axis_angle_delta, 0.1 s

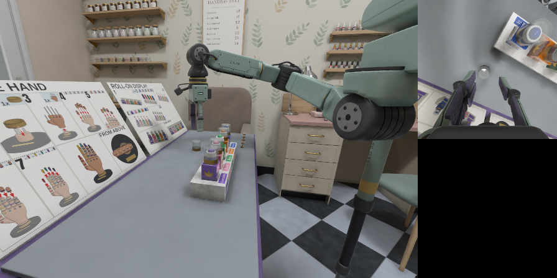R 690 -163 113, -1 0 -100, -48 88 0, 48. Base. Camera 497 505 263, 21 -94 -28, -97 -22 1

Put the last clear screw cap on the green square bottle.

position: 0.8 -0.5 -2.8; rotation: 0.00 -0.04 1.00 11.9
